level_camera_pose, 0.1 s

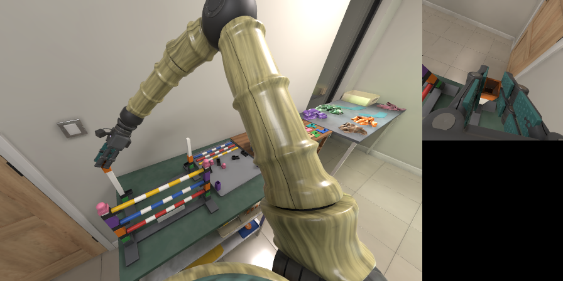R -455 414 436, -57 71 -41, -59 -1 81, 26. Base. Camera 744, 0 57 82, 100 0 0
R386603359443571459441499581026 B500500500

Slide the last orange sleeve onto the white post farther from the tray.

R386606359443571459441499581019
